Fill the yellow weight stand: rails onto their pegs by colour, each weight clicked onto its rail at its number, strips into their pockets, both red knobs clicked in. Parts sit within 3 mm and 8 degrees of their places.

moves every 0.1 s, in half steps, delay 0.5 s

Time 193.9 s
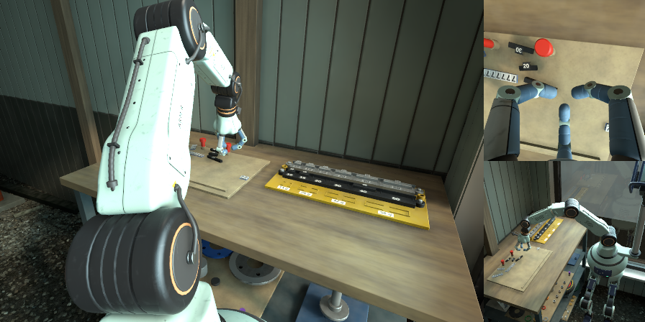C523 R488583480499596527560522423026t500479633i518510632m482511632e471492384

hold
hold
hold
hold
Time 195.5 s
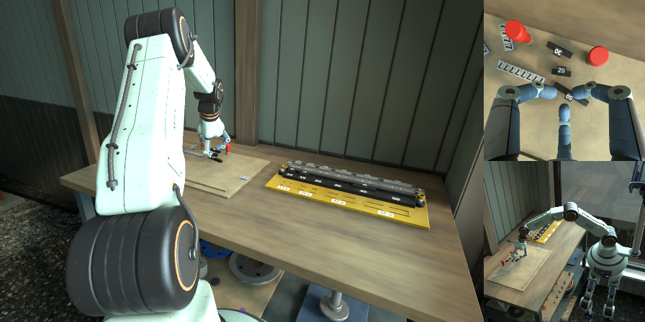C523 R473587488498594534574524437026t500479633i518510632m482511633e465496387

R485504516t500504500i496498500m505498500
R485504516502500499500t500504500i496497500m504497500
R492512509t500505500i496497500m504497500
R497518502t500505500i496497500m504497500
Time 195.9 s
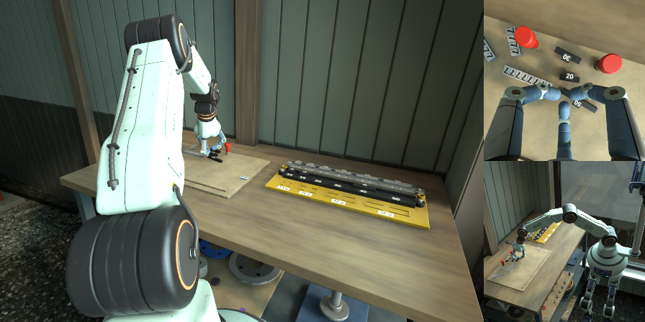C523 R470588492498594534574524437014t500486633i513508632m487507633e464498389

R500520500t500505500i496498500m504498500
R500520500t500502498i497498498m503498497
R500514500t500503497i496497497m505497496
Rt500504497i495497496
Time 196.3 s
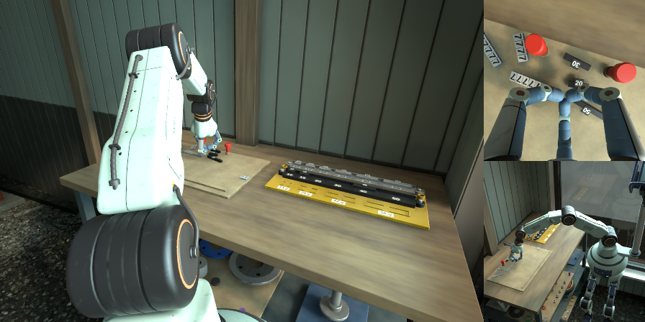C523 R467589495499594535574524437004t500490633i509506633m491505633e463501391

Ri495497497m505497497
hold
R502500499
R508500491
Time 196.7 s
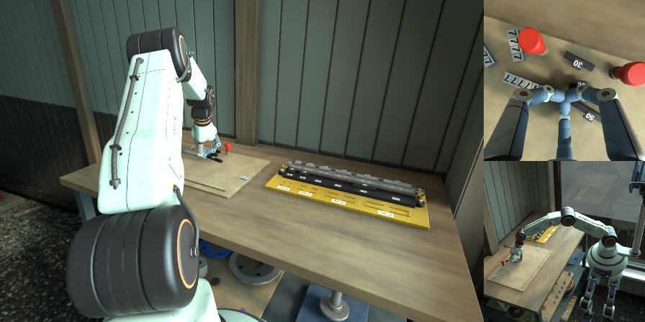C523 R466594495499594535574524437000t500493634i507504634m493504634e462503392

R516500485
R521498482
R520498480
R519500481
R520500480
R521500482
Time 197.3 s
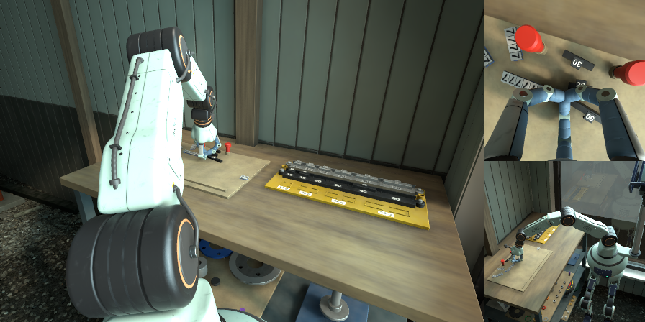C523 R467594494499594535574524438000t500493634i507504634m493504634e463503392

R521500482
R519500481
R518498484
R513486488
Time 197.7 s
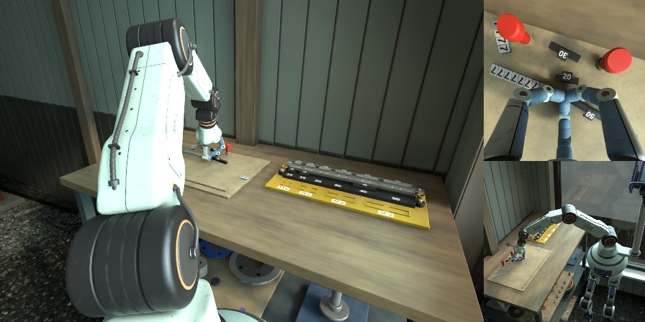C523 R471594491499594535574525438000t500493634i507504634m493504634e464499390

R510476490
R517474480
R529480469
R530486470
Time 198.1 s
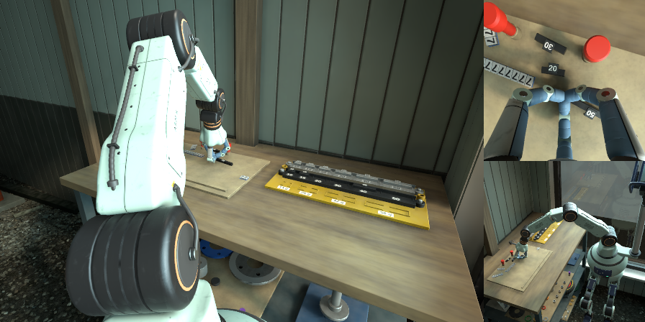C523 R476594486499594535574525438000t500493634i507504634m493504634e465496387

R522490479
R512494489t500500499i499500498m501499498
Rt500492499i506504499m494503499
Rt500486500i511506499m489506499
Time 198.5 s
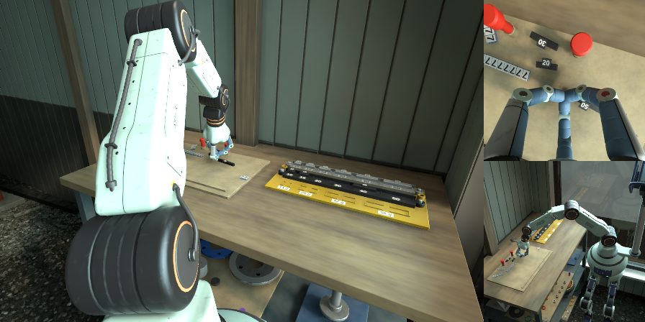C523 R479590483499594535574525438000t500493634i507504634m493504634e467492384

Rt500488500
Rt500493500i507504500
hold
hold
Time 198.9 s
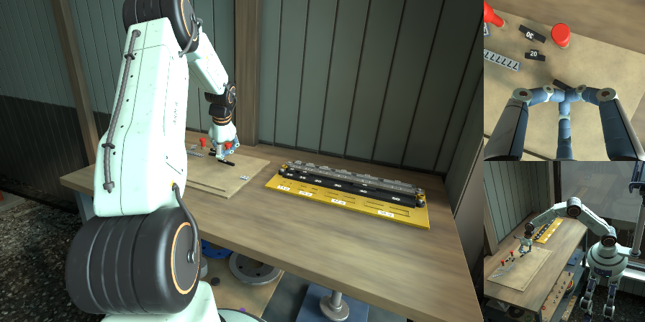C523 R484587478499594535574525438000t500493634i507504634m493504634e468489381

Rm499501500
hold
hold
hold
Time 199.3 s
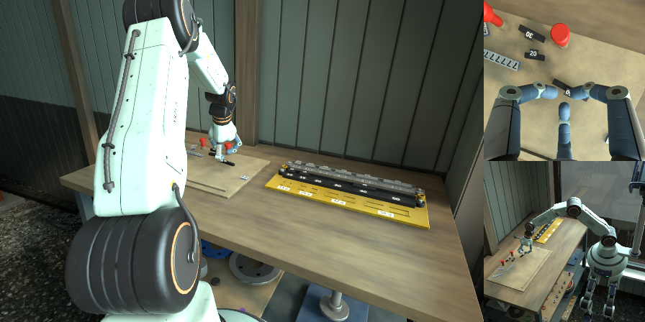C523 R484587478499594535574524438023t500480633i517510632m483509633e468489381

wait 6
R503494500494506502500
R504492502486516505500t500496500i504502500m497502500
R506500505479528508500
R506510505472536509500
R508514507468540507500
R508512507468540504500
R507510502475532503500
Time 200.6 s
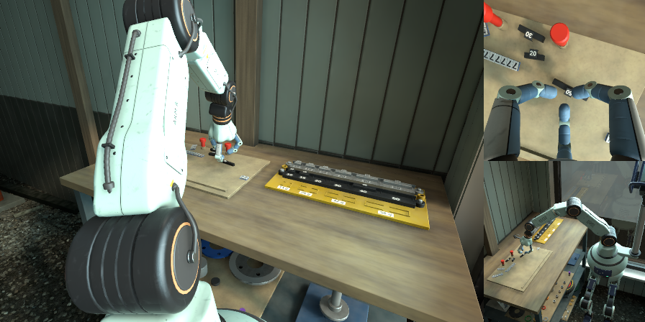C523 R485587478499594533573524436026t500479633i518510632m482511633e468489381

R504508502484520502500
R503504500492510499500
hold
R500500500
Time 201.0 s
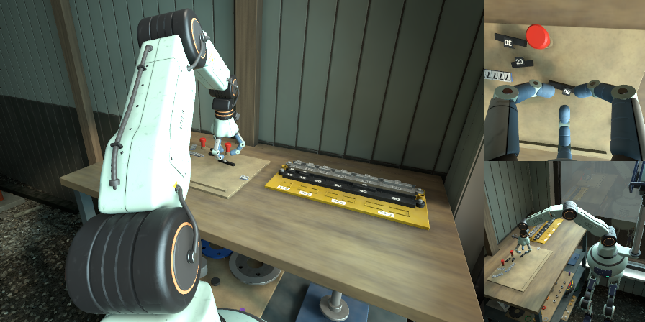C523 R486588478500599514553512416033t500475633i522512632m479512633e471498389

hold
hold
R500516500500502500500
R501530502500504500500
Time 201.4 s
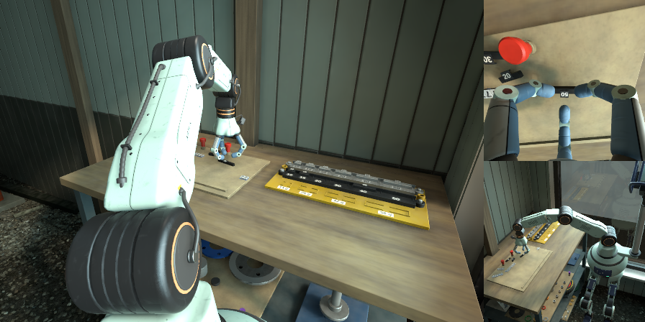C523 R487590478500600500537500407034t500475633i522512632m479513633e473507395

R501532502
R500524500
hold
R500504500
hold
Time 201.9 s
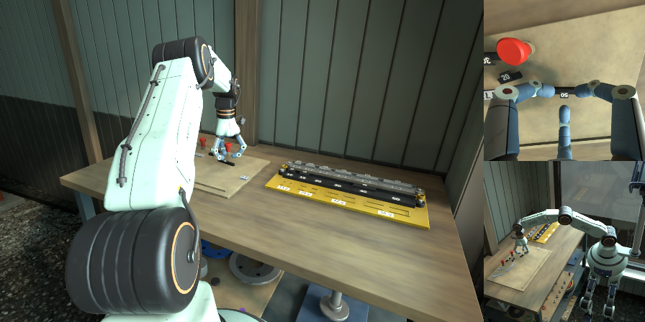C523 R487591478500600500537500407034t500475633i522512632m479513633e473507396

hold
Rt500506500i496498500m504497500
hold
Ri496498500m504497500
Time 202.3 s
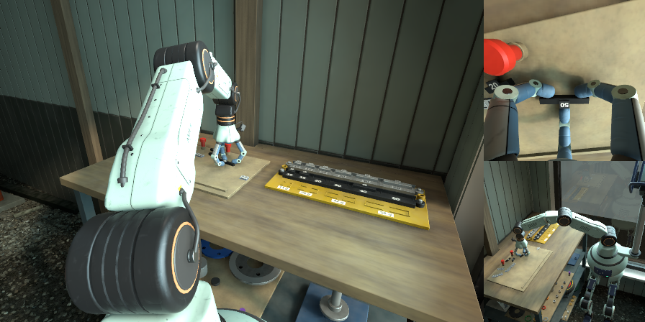C523 R487596479500600500535500406033t500475633i522512632m479513633e473509397

Rt500504500i496498500m504497500
Rt500498500i496498500m500499500
Ri496497500
Ri495497500
Rt500500499i499500500m501500500
Rt500503499i497499498m504499498
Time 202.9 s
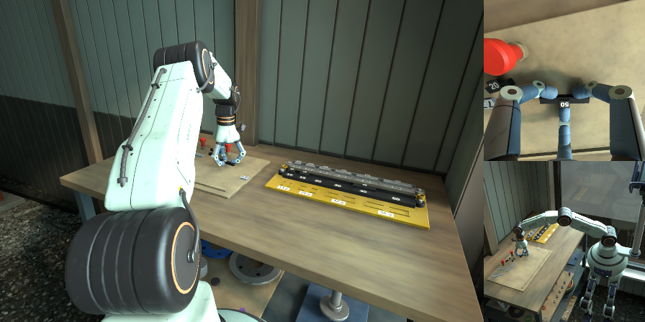C523 R487596479500600500535500407026t500480633i519511633m481511633e473509397

Ri497499497m505498497
R500492500t500503499m505498498
R500470500
R511448494501492502500
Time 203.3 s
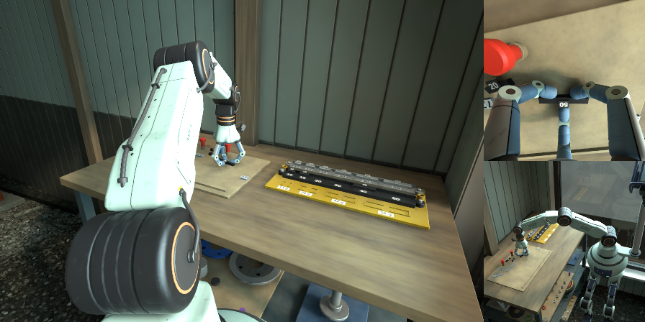C523 R487596479500600500535500407025t500479633i516509633m481510633e473509397

R531436485500476500500i497499499
R554444472500458500500
R573470461500442500500
R583490454500434500500
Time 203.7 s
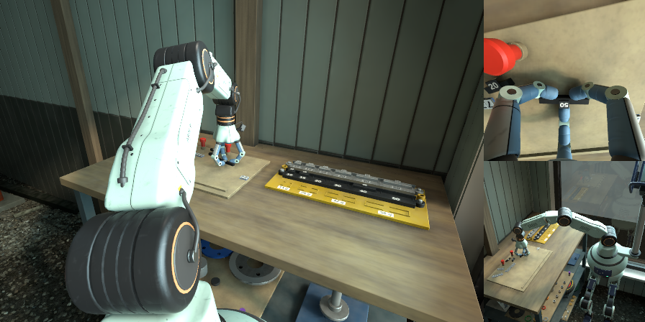C523 R487596479500600500535500407022t500481632i515508632m482510632e473509397

R584498453500432500500
R587500453500430500500
R586500454500430500500
R584500453500430500500
